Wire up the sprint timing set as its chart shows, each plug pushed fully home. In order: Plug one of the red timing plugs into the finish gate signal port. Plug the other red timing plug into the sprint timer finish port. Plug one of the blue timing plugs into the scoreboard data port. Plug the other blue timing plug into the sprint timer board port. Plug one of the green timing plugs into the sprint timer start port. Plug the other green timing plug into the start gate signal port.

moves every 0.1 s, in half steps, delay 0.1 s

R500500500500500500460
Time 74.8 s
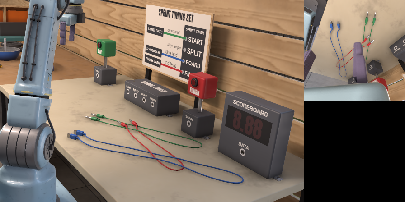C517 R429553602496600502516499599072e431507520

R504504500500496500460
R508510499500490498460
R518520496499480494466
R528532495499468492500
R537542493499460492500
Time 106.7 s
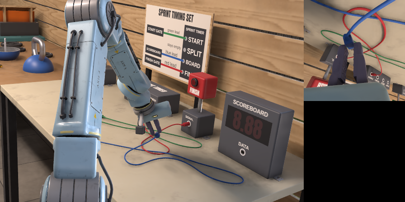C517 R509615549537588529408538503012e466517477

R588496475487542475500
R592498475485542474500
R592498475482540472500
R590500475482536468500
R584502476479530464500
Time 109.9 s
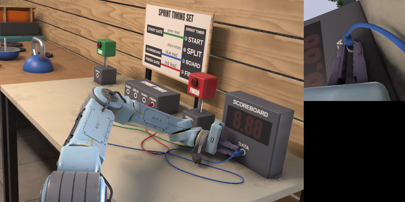C517 R576622537587514453491599513012e469585518

hold
R504500501
R509500505
R513500508
R515500508
R515500508
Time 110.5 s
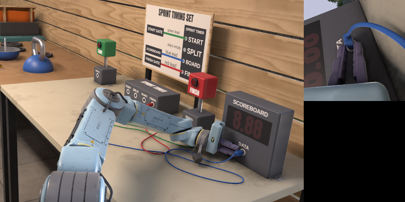C517 R576622538587514453491599513012e470586518

R519500508
R519500506
hold
hold
R506500499
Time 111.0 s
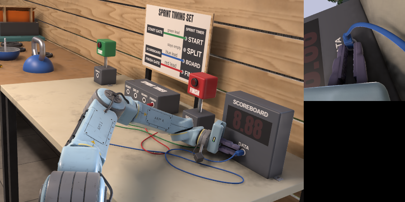C517 R577622538587514453491599513011e472586518

R502500498
hold
hold
R502500498
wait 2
R502500498500502500511
hold
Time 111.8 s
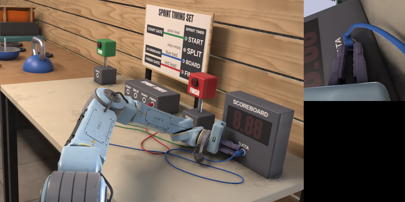C517 R577622538588514454491599513011e471586518

R500500498
hold
R500500500502500502500
R500502500504500503500
R500504500
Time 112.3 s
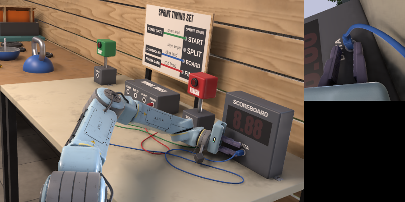C517 R577622538587515453490599514023e471586518

hold
hold
hold
R489498507
R477492513
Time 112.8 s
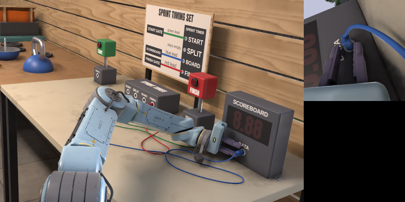C517 R577623538587516453489598515023e471585518

R468472506
R461452497502498502500
R447436492505494505500
R433436496507488509500
R429460509514478518500
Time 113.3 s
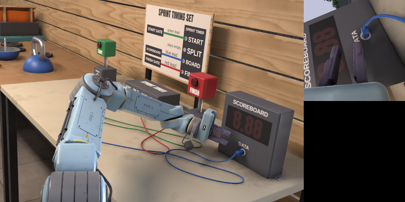C517 R566612539588520457486598517023e462576516

R428490521517468526500
R429506527518466530500
R429510531518466532500
R429512531516464532500
R427512531514464533500
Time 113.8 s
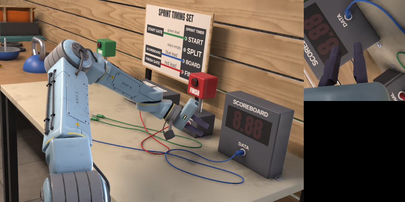C517 R546610545587547489456587523023e448551504

R427512531510464533500
R427512531508464533500
R425512529508462535500
R423512530506462535500
R423510528504462534500
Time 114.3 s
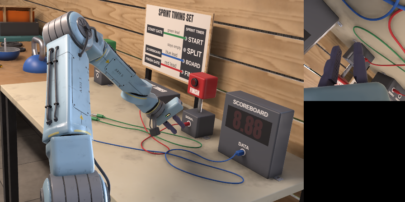C517 R526613553567571522426566509023e451531490

R421510530502462534500
R423510528500460532500
R423510528498460532500e579472474
R421508526496460533500e576484482
R423508526494460531500e575494489
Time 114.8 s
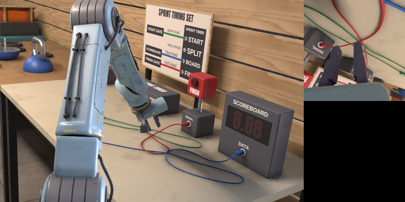C517 R504616561531586540412542479023e468520481

R422510524494458531500e580506498
R422508524492458531500e583516504
R424508521490458530500e580526512
R424508521489458528500e571534521
R424508520487458526500
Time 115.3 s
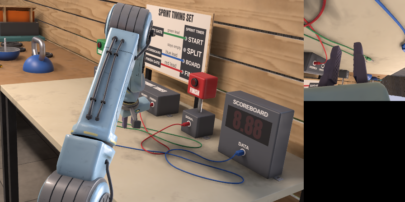C517 R482617567491592537420516443023e488522481

R426508519485458526500
R428508519485458526500
R432508517485458524500
R433508516484458520500
R441506513484462518500
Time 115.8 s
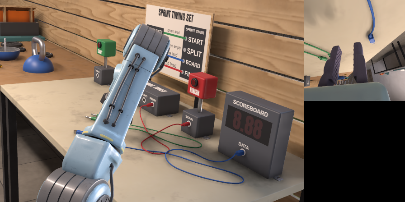C517 R462619572460591515447491415023e499535491

R455506510488472514500
R472504505493482509500
R486500502497492504500
hold
R500500500
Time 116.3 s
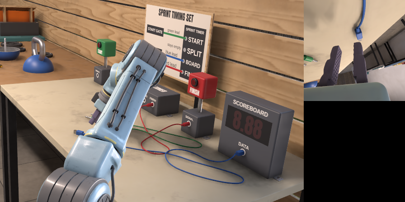C517 R454619573451587500466480408023e498546499

hold
hold
hold
R500500502
R498500502
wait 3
